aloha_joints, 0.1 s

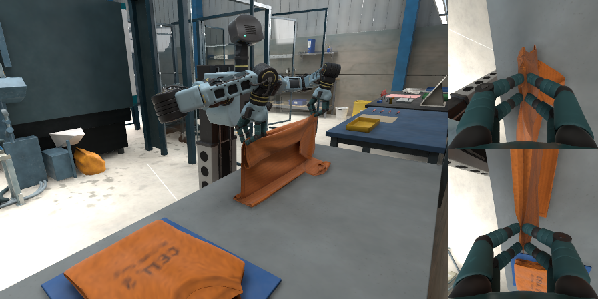R joints 67 80 -51 130 110 -114 54, 295 -296 235, -26 0 -97, 97 0 -26, 0, tips 18 -10 128, 19 6 127, -19 9 128, -19 -9 129. L joints 57 81 -41 130 -71 115 52, 295 305 234, -26 0 -97, 97 0 -26, 1, tips 19 11 128, 19 -6 127, -19 -7 128, -19 9 128. Torso joints 689. Base. Camera 794 -1022 486, -61 73 -31, 77 64 -2
[1.001, 1.410, -0.721, 2.271, -1.238, 2.013, 0.915, 0.01, 0.019, 0.011, 0.128, 0.019, -0.006, 0.127, -0.019, -0.007, 0.128, -0.019, 0.009, 0.128, 1.169, 1.393, -0.890, 2.276, 1.921, -1.995, 0.947, 0.00, 0.018, -0.010, 0.128, 0.019, 0.006, 0.127, -0.019, 0.009, 0.128, -0.019, -0.009, 0.129, 0.689, 0.000, 0.000, 0.000]

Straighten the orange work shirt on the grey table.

[1.003, 1.409, -0.720, 2.269, -1.237, 2.015, 0.915, 0.00, 0.019, -0.012, 0.115, 0.019, 0.025, 0.104, -0.019, 0.025, 0.104, -0.019, -0.026, 0.103, 1.169, 1.393, -0.890, 2.275, 1.921, -1.996, 0.946, 0.00, 0.018, 0.014, 0.114, 0.019, -0.025, 0.103, -0.019, -0.026, 0.102, -0.019, 0.027, 0.102, 0.689, 0.000, 0.000, 0.000]
